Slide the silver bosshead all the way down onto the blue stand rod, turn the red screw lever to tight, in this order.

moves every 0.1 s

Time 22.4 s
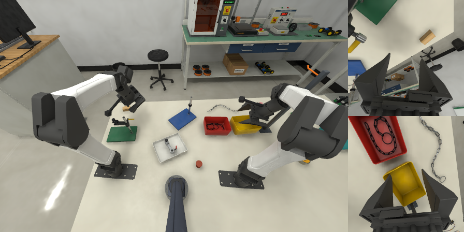C551 R588632358476592530514473595075 L432630373505591541432473568075

hold
R494498498503496500500
R484494495508490499497
R475491492512485498500
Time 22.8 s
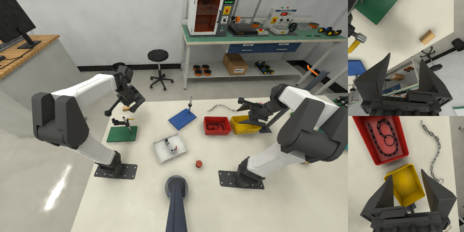C551 R585631357474591533506467594072 L432630373505591541432473568075

R470489491514483497500
R469491491515483497500
R468492491515483496497
R467493490515483495500
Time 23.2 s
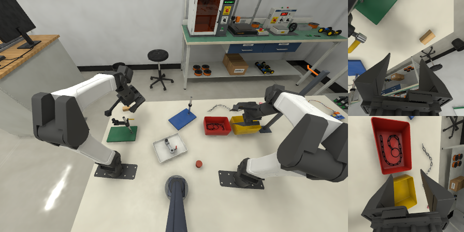C551 R573627353470585543485451586069 L432630373505591541432473568075

R468493490514483495500
R467495489514483494500
R467496489514484494496
R467497489514484493500
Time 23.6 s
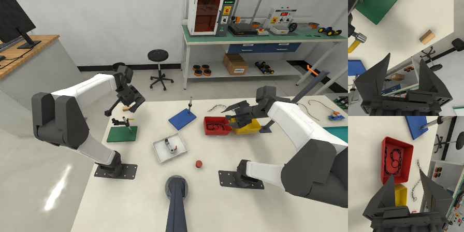C551 R561625349466578552464438570065 L432630373505591541432473568075

R468498489514484492500
R466500489514484491500
R465501488514484491497
R465502488513485490500
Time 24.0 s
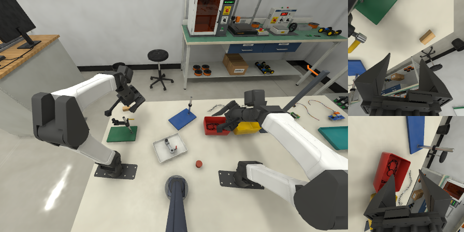C551 R548625345462573558445433549062 L432630373505591541432473568075

R465502488513485489500
R465503487513485488500
R464503487512485488497
R464505487511485487500
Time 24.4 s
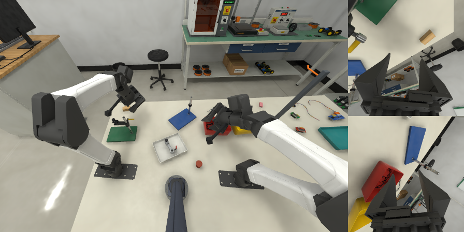C551 R535626341462569562427436526059 L432630373505591541432473568075

R465505487510484487500
R465507486509484486500
R464508486509484486496
R463507488509484486500
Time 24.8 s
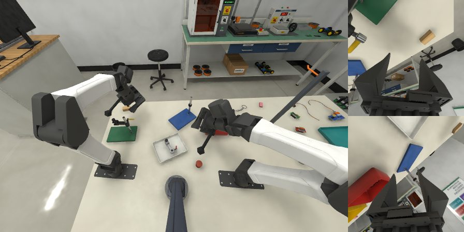C551 R522629335461569562414449503055 L432630373505591541432473568075

R463506489509484486500
R463506489509485486500
R463507488509485486497
R464508488509485487500
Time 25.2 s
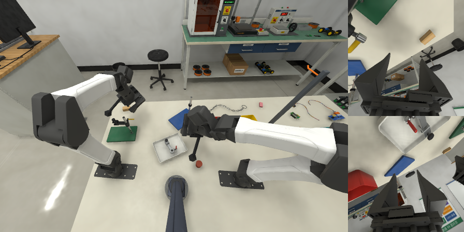C551 R508632331462569562408466481052 L432630373505591541432473568075

R463510488509484487500
R463511488509484486500
R464512488509484486496
R466512488509485486500
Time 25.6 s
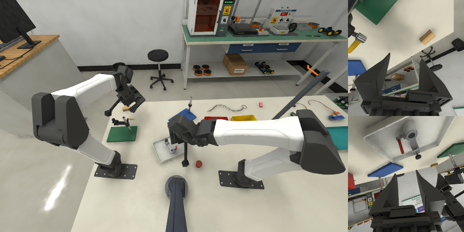C551 R495636326461569562410486459048 L432630373505591541432473568075

R469512489509485486500
R477509492507488490500
R487504496504493495500
hold
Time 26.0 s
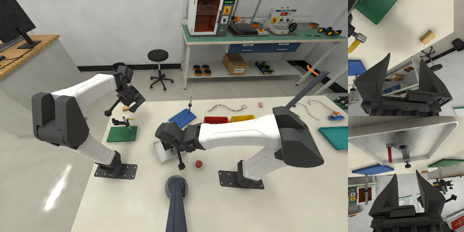C551 R488639324461569562415499447048 L432630373505591541432473568075

hold
R498501502
R493508508
R488517512501499501496 L501498500500499499500
R488525515501499502500 L506488502502496494500
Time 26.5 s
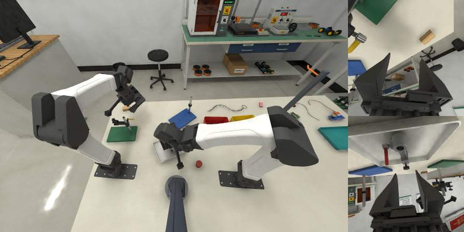C551 R486642326460568562415499447044 L433630373505591541432474568075

R491528513501499502500 L513476504504492488500
R495526508500499501500 L518467505505489484500
R497522504500499500460 L520466505505488482497
R500514502500500500460 L520468505504489481500
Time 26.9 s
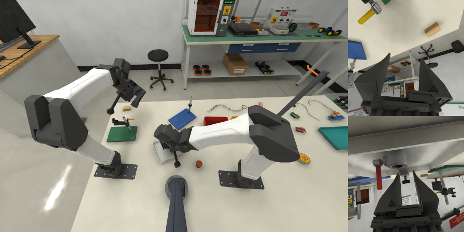C551 R483650329458566562416498446022 L438621374515587546420484558072

R501508501500500500478 L521471505503490481500
L521473505503490480500
R503507499 L521476505502490480500
L522478505502490480500
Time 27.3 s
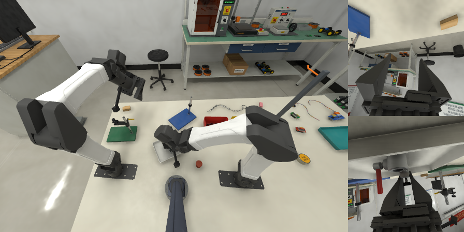C551 R482651330457565562416497446017 L446612376530580552412503547072

R503505500 L522479506501491480500
R504493501498501498500 L522481506501492479500
R507479503498503498500 L524483507501493479497
R510461511499507499500 L524486507500494479500
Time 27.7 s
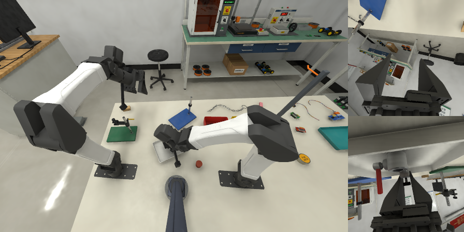C551 R484649330461568562415499447017 L455606378544570556411526537070

R511447519501511502500 L523490506498494479497
R515441528502513504500 L524493504497495479500
R520444533502514504500 L524495504496496479500
R525450537502514502500 L523497505495497479500
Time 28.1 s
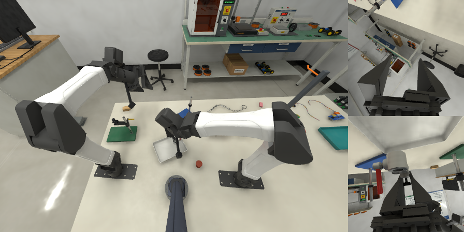C551 R491632338470568566408498460017 L464603381558558557419551530067

R527455540502513501500 L524499505495498479500
R529458543502513502500 L524503506494498479500
R531461546502513502500 L525506505492500479497
R531464547502512502500 L526508504491501479500
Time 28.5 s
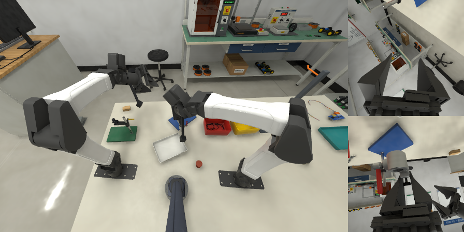C551 R502619353481568571403499476017 L472603383570545555435572524065

R530467549502512502500 L527509504491502480500
R528472550501512502500 L527511503491503481500
R528476551501513501500 L527512504490504481500
R527481553501514500500 L527514504489505481500
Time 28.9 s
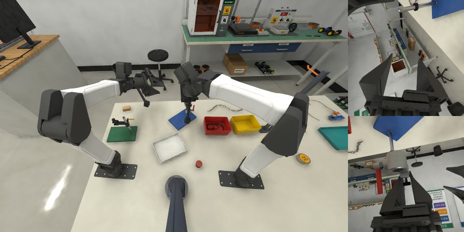C551 R513609371492568573400498491017 L482606385582531549457589517064

R524484553501513500500 L526515503488506482497
R518489550501511501500 L525516502488508483500
R512492544502509501500 L525516503487509484500
R506495534 L524517503487509486500
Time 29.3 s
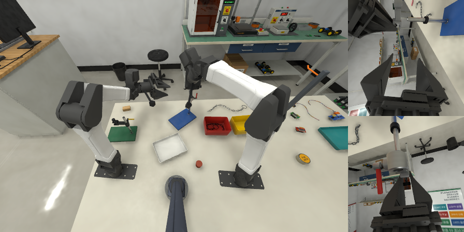C551 R520607389503568573400498506017 L491611387591517538479598506061

R501497526 L523517502487509487500
R499497515 L515511501492506492500
hold
L502499500
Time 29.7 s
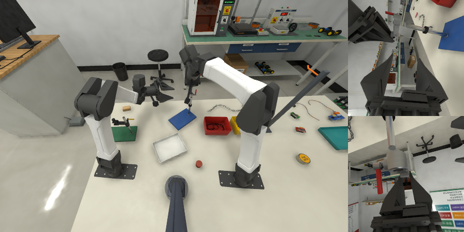C551 R520607395505568573400498508017 L497616387595511529490599495061

R500495503 L501498500500501499500
hold
hold
R503496506
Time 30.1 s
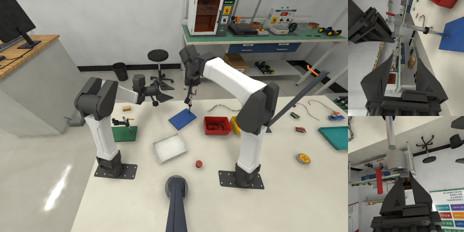C551 R520607395505568574400498508017 L497616387595510529491599495061

R505497508503500500500
R506496510
R504498508
R503497506
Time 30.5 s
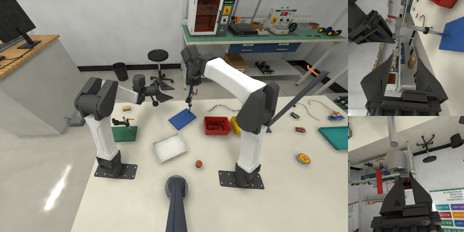C551 R522608398505567574400499508017 L497616387595510529491599495061

R502499504
R501500504503500501500
R500503503
R500503502
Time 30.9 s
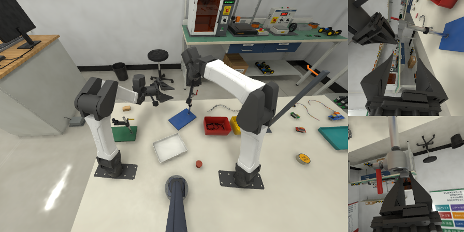C551 R522610398505567574400499507017 L497616387595510529491599495061

R501501503
R501499503
R502501503
R502498503503501501500
